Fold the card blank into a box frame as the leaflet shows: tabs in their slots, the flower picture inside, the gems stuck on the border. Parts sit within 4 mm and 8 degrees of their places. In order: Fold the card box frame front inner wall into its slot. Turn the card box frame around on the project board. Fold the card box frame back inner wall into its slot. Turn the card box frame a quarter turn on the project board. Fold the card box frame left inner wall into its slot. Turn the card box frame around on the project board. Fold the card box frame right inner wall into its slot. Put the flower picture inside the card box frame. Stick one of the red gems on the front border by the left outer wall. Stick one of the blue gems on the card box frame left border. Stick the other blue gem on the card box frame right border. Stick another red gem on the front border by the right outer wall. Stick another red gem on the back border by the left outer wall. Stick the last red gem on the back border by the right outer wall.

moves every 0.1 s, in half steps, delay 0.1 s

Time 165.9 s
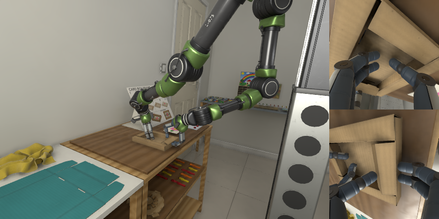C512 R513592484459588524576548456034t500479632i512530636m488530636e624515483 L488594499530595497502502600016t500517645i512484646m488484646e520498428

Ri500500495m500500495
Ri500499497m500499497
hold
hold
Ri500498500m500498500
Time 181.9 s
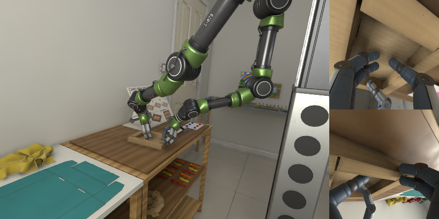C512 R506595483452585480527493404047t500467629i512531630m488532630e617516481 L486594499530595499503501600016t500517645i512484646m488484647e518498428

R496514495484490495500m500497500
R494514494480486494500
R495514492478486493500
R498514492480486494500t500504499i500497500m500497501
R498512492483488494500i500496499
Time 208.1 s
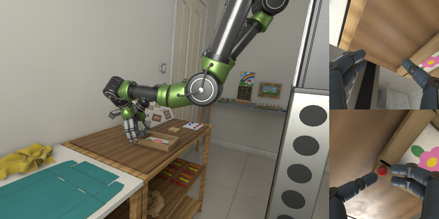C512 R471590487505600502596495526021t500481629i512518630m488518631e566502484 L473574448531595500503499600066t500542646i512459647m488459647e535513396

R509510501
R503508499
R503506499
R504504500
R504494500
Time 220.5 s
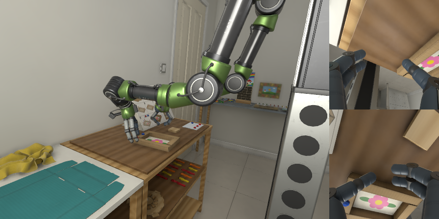C512 R504586530503600500600497504024t500478629i512520630m488520631e595513491 L473574448531595500503499600066t500542646i512459647m488459647e535513396

R598500604502530501500
R596498606502530501500
R598500604502530501500
R596498606502530501500
R596498606502530501500
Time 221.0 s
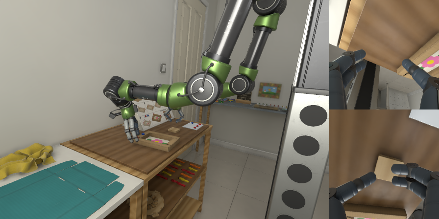C512 R523586551502600500599498483024t500478629i512520630m488520631e603514492 L474574448531595500503499600066t500542646i512459647m488459647e535513396

R595498605502530501500
R595500605502528501500
R595500605502526501500
R596506603502524501500
R594516599500522500500
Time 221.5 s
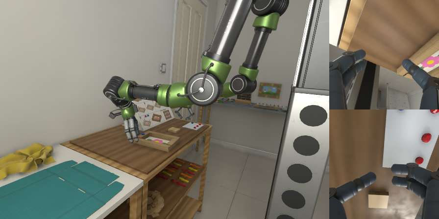C512 R543586573500600500593500463024t500478629i512520630m488520631e605514496 L474574448531595500503500600066t500542646i512459647m488459647e535513396

R584530588500520500500
R567538573502518501500
R544532547503512499500
R524518522
hold
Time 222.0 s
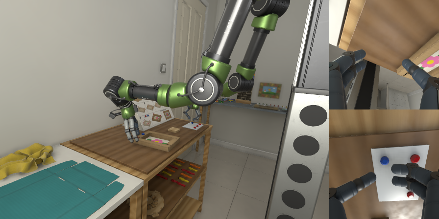C512 R558592591499600500587500451024t500478629i512520630m488520631e605512505 L474574448531595499503500600066t500542646i512459647m488459647e535513396

hold
hold
hold
R497514501
R496528502
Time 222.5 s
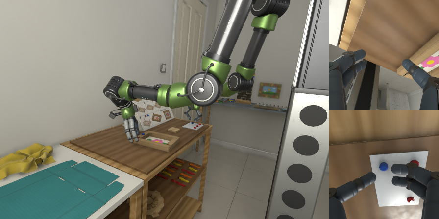C512 R559593592500600500587500450024t500478629i512520630m488520631e605512506 L474574448531595499503500600066t500542646i512459647m488459647e535513396

R498532503
R498524503
R496514502
R494506501498500499500
R491502504495500492500t500502499i500499499m500498499
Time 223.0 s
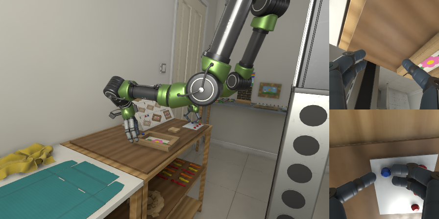C512 R559598593500600500587500450024t500478629i512520630m488520631e604511509 L474574448531595499503500600066t500542646i512459647m488459647e535513396

R487500506491500485500t500503500i500498500m500498500
R485502509488500478500t500502500i500499500
R483502508485500474500t500503499i500497499m500498499
R482502510484500473500t500504498i500495498m500495498
R484500507485500474500t500505497i500495498
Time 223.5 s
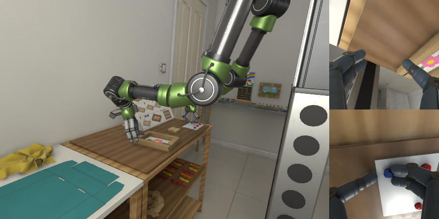C512 R556599594511599494586488451020t500481629i512519630m488518630e599507517 L474574448531595499503500600066t500542646i512459647m488459647e535513396

R490498505490500482500t500501501i500498501m500499501
Rt500499501i500501501m500501501
Rt500497502
Rt500502502i500497501m500497501
Ri500496501m500496501
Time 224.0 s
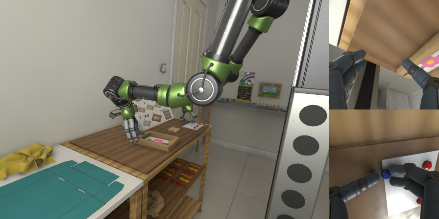C512 R554599595522597487584474452015t500484628i512516630m488516630e592501525 L474574448531595499503500600066t500542646i512459647m488459647e535513396

Rt500503501i500495500m500495500
Rt500504501i500495500m500495500
R502500497t500500501i500499499m500499499
Rt500501499i500498499m500498499
Rt500503497i500496497m500497497
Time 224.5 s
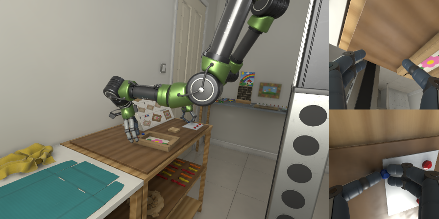C512 R554599595522597487584474452009t500487630i512513631m488512631e592501525 L473574448531595499503500600066t500542646i512459647m488459647e535513396

Rt500505496m500496497
Rt500505497m500496498
R502494497
R502490497i500496498
R501480498t500504499
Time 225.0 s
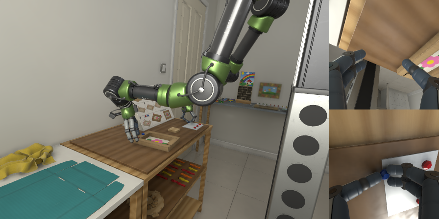C512 R555599595522597487584474452007t500488628i512513631m488512631e592501525 L474574448531595499503500600066t500542646i512459647m488459647e535513396

R501470498
R501460498
R501458498
R501466498
hold
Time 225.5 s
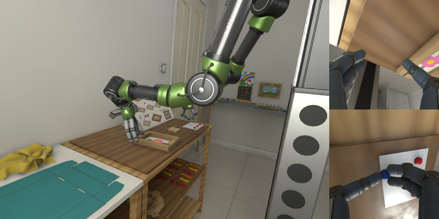C512 R554593595522597487584475452007t500489628i512513631m488512631e594503522 L474574448531595499503500600066t500542646i512459647m488459647e535513396

hold
hold
hold
R489484465499494502500
R476474426500486504500
R464474385501476506500
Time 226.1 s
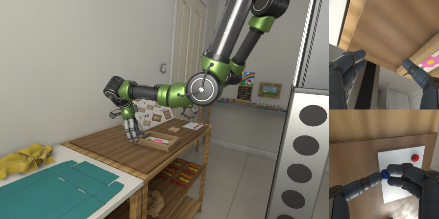C512 R554590593522597487585475453007t500489628i512513631m488512631e595505520 L474574448531595499503500600066t500542646i512459647m488459647e535513396

R456480359502470508500
R453490345502466508500t500502500i500494497m500495497
R451494341501464510500
R451498341500462512500
R450500343500460512500
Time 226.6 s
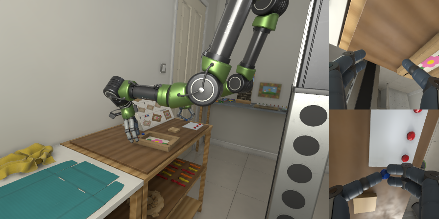C512 R544587564519598494594480473007t500488628i512512631m488512631e602513498 L474574448531595499503500600066t500542646i512459647m488459647e535513396

R450500343500458512500
R451500341500458512500
R451498341500460512500
R451498341500460512500
R450500343500462512500
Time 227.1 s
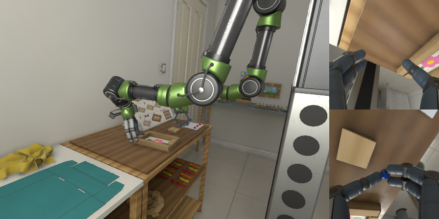C512 R533587532512599499599488501007t500488629i512512631m488512631e612516483 L474574448531595499503500600066t500542646i512459647m488459647e535513397

R452500344500466512500
R452500344499470509500
R452500344499476509500
R453502350498484506500
R456504364
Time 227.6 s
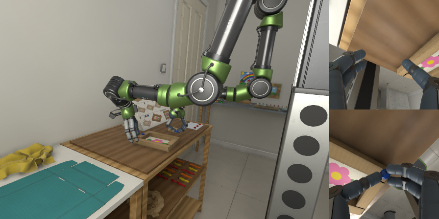C512 R523588500506600502597494523007t500488629i512512631m488512631e618516480 L473574448531595499503500600066t500542646i512459647m488459647e535513397

R466518396
R477532431
R489532465
R495522485t500502499i500496497m500496497
Rt500501500i500499499m500499499
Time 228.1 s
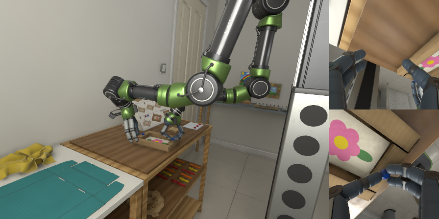C512 R517592483505600502597495525007t500488629i512512631m488512631e615516481 L473574448531595500503500600066t500542646i512459647m488459647e535513397

Rt500499500i500501500m500501500
Rt500498500i500502500m500502500
Rt500496500i500503500m500504500
Rt500495500i500505500m500505500
Rt500495501m500505500
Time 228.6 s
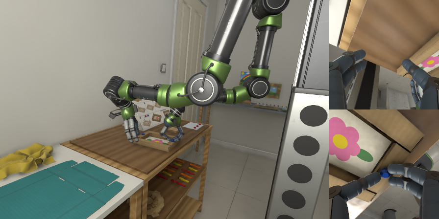C512 R517593483505600501597495525012t500485629i512515631m488515631e615516481 L473574448531595500503500600066t500542646i512459647m488459647e535513397

hold
Ri500501499
Rt500498500
hold
R503488499
R507478500
R519476503
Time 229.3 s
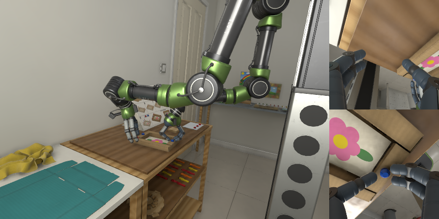C512 R517592483505600501597495525021t500480629i512518630m488519631e615516481 L473574448531595500503500600066t500542646i512459647m488459647e535513397

R530484505
R527496505
R518506505
R508510503
R503510499
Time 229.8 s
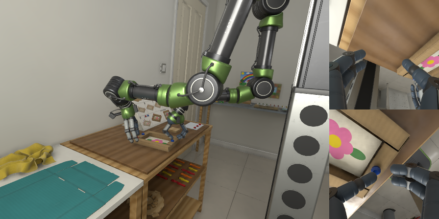C512 R521590484505600501597495526021t500480629i512518630m488519631e620515480 L474574448531595500503500600066t500542646i512459647m488459647e535513397

hold
Rt500500501
R503494499
R506484506t500498501i500502500m500501499
R517472530500506500500t500497501
R529468559500514500500t500498500
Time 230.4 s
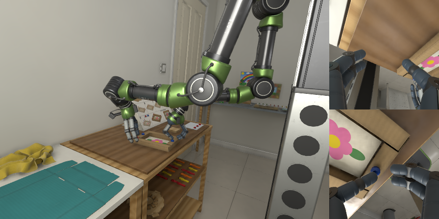C512 R521590484505600501597495525021t500480629i512518630m488519631e620516480 L473574448531595500503500600066t500542646i512459647m488459647e535513397

R547474591502522501500m500501500
R557486612501528503500
R566494624501534503500
R567498630501536503500
R566498631502540501500
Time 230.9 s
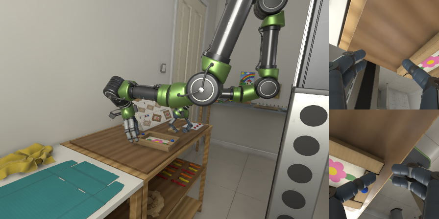C512 R530586502504600500599496511024t500479629i512520631m488520630e626515477 L474574448531595500503499600066t500542646i512459647m488459647e535513396

R566500631502540501500
R566500631503542502500
R568500633503542502500
R568500633503542502500
R568500633502540501500
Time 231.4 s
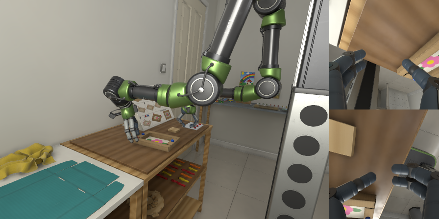C512 R543586528502600499598498482024t500479629i512520631m488520630e626515472 L473574448531595500503499600066t500542646i512459647m488459647e535513397

R568506633502538501500
R565514629502536501500
R558530614502532501500
R549540595502526501500
R532534562503516499500
